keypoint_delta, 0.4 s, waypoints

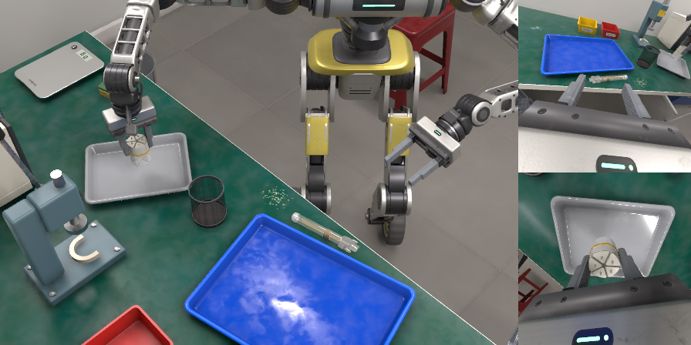R -319 1079 1048, 1 100 0, -89 1 -46, 49. L 284 1031 916, -79 34 -52, -55 0 84, 66. Camera 1936, -2 75 66, 100 3 0

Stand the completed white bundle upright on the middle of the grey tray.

R485553511495501498502501502 L500500500500500500500500500
